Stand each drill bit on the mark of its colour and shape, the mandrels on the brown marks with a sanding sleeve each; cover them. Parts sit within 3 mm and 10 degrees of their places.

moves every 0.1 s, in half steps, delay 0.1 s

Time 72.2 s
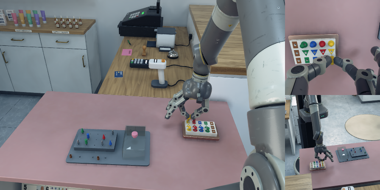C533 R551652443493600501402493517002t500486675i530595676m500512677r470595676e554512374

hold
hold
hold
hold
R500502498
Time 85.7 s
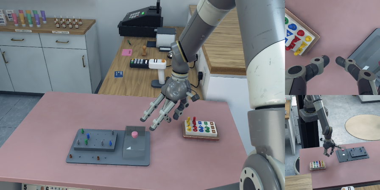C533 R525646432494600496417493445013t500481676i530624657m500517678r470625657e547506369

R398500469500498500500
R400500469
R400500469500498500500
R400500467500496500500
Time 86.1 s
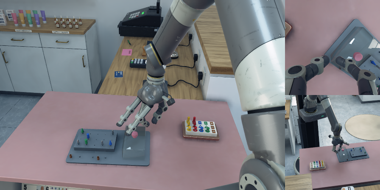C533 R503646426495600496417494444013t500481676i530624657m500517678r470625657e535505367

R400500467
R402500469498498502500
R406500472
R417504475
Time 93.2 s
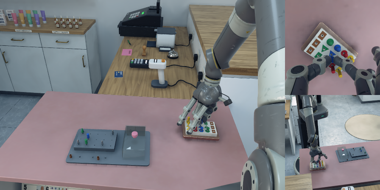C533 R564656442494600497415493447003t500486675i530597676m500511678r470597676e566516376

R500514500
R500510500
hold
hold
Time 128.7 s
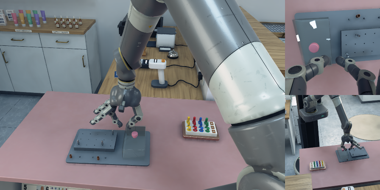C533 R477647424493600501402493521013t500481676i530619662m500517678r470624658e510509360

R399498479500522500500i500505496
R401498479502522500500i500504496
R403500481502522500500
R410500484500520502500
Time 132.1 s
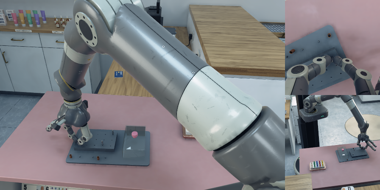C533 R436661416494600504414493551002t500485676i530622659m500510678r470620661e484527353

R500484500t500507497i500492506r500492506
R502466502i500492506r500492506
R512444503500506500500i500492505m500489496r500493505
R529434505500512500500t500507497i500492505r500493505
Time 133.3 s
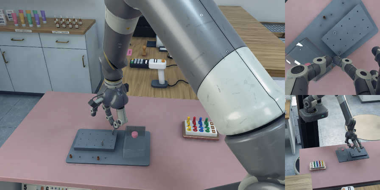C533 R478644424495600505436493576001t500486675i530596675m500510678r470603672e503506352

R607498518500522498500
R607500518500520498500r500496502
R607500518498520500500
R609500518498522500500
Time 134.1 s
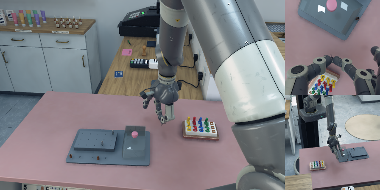C533 R525644432497600506464493593001t500486675i530595676m500510678r470595676e521503360

R609500518500522498500
R607500518500522498500
R607500518500522500500
R607500520502522500500
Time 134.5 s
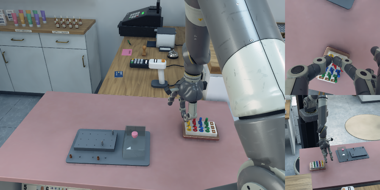C533 R549644436498600506481494598001t500486675i530595676m500510678r470595677e531505365

R605500519502520500500
R596502515500518500500
R582510513500518500500e531522525
R568520513500516498500e523526526
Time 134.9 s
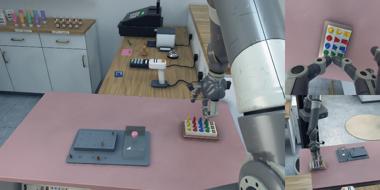C533 R570645439499600506495493600001t500486675i530595676m500510678r470595677e540508370

R543532507500510498500e517528524
R523536504502506500500e510524519
R508530501
R502520500
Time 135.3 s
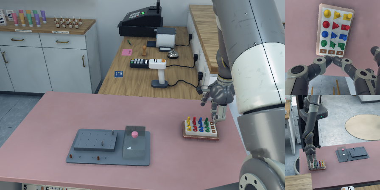C533 R577652440500600507501493600001t500486675i530595676m500510678r470595677e543513375

R500510500
hold
hold
hold
R498500502
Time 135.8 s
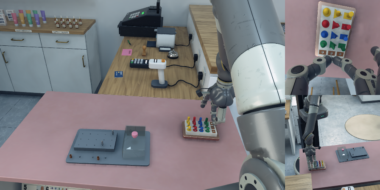C533 R577654440500600507501493600001t500486675i530595676m500510678r470595677e543514375

R498502504
R498502502
hold
R500504500
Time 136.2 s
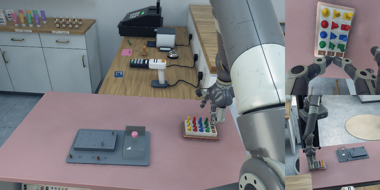C533 R577654441500600507501493600001t500486675i530595676m500510678r470595677e543514376

R500510500
R500516498
R500516498
R500514496
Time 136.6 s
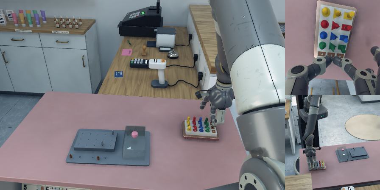C533 R577657441500600507501493600001t500486675i530595676m500510678r470595677e544516377

R500512498
hold
hold
R500500498
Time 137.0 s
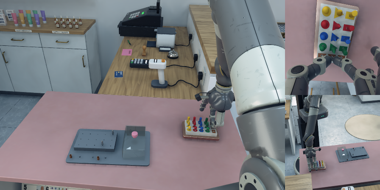C533 R577658440500600507501493600001t500486675i530595676m500510678r470595677e544517377

hold
hold
hold
Rt500503499m500494498
Rt500501500m500499500
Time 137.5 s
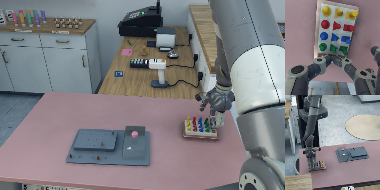C533 R577659440500600507501493600001t500486675i530595676m500510678r470595677e544517377

Rt500498500m500501500
Rt500497500m500503500
Rt500496499m500504499
Rt500496500
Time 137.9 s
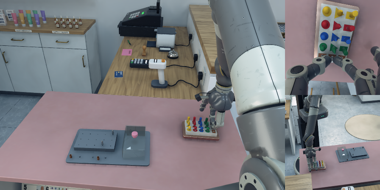C533 R577659440500600507501493600006t500484676i530595676m500513678r470595677e544517377

Rt500498500i500511494m500504500r500511494
Ri500520489r500517491
R500492500i500520488r500519489
R500476500t500499500i500517488r500516489
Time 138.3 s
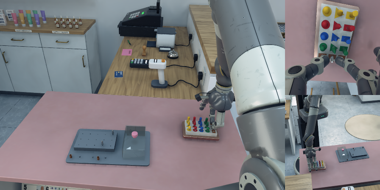C533 R577658440500600507501493600012t500481675i530609669m500517678r470607670e544516377

R492458499i500511491r500512491
R475446495i500508494r500509492
R446452488r500506495
R420470483i500502499
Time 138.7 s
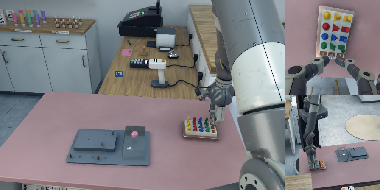C533 R573649439500600507501493600013t500480675i530624658m500517678r470621660e540509371

R401486479r500505496
R395496478r500502498
R395500478i500501499
R395500478r500502498e437494473
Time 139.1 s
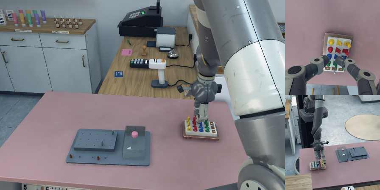C533 R551646435500600507501493600013t500480675i530623658m500517678r470623658e527505365

R395500478
R395500476
R397500477
R397500477
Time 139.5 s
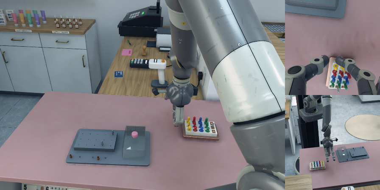C533 R528646430500600507501493600013t500480675i530624658m500517678r470623659e514505358

R395500478
R395500478
R397500477
R397500477
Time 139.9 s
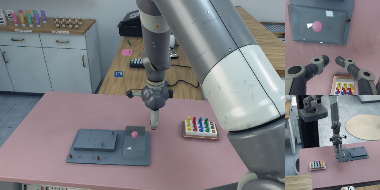C533 R505646425500600507501493600013t500480675i530624658m500517678r470623659e503506352

R395500478e446516466
R395500478
R397500477
R403500479
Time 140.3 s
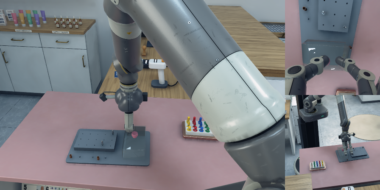C533 R482646420500600507501493600013t500480675i530624658m500517678r470623659e492509344

R413504481
R426512482
R444520488
R465528492
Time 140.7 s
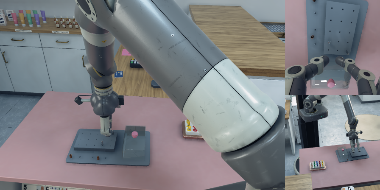C533 R464648416500600507501493600013t500480675i530624658m500517678r470623659e484514340

R481528496
R494524499
R500514500
R500506500
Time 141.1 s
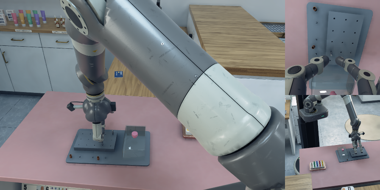C533 R460654415500600507501493600013t500480675i530624658m500517678r470623659e482518342

hold
hold
hold
R502508500
R502518498
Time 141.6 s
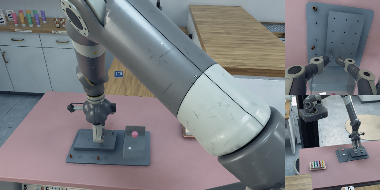C533 R460655415500600507501493600013t500480675i530624658m500517678r470623659e482518342

R502526500
R500526500
R500520500
R500514500
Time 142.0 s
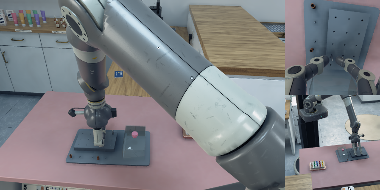C533 R460660415500600507501493600013t500480675i530624658m500517678r470623659e481521344

hold
hold
hold
Rt500503500i500501499m500496500r500502498
Rt500504500m500495500
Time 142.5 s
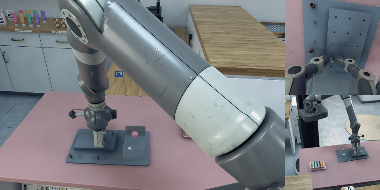C533 R460661415500600507501493600013t500481675i530623658m500516678r470623659e481522344

Rm500495500
Rt500504501m500495500
Rt500504501m500495500
Rt500501500m500498500
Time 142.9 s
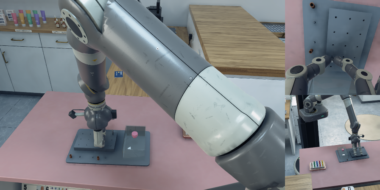C533 R460661415500600507501493600004t500485676i530623659m500511679r470622659e481521344

Rt500502499i500501499m500495498r500502498
Rt500505497i500498501m500491495r500499501
R500498500t500507496i500494505m500488494r500494505
R500486500i500492506r500492507
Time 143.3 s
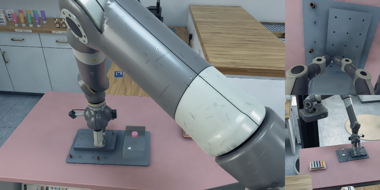C533 R460661415500600507501493600001t500485675i530617663m500510678r470620661e481521344

R502468500t500507497i500493505m500488495r500491507
R510448501500498500500i500496503r500492506e510470481
R523436506500492500500i500499501
R550442515500488500500
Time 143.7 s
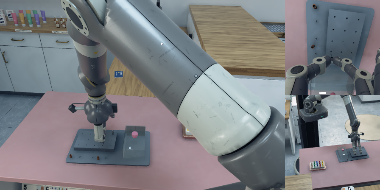C533 R462650416499600507498493600001t500485675i530608670m500510678r470610669e484515341

R577456522498486500500
R593476526498484498500i500499500r500498501
R600490527500484498500
R600496527500486500500
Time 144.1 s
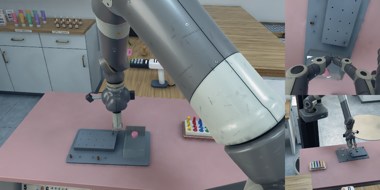C533 R482644421499600507486493599001t500485675i530607671m500510678r470607671e496507346

R602498527500486500500i500495503r500497502
R602500527500486500500i500493504r500496502
R600500527498486500500e552492534
R600500527500484500500e550496533
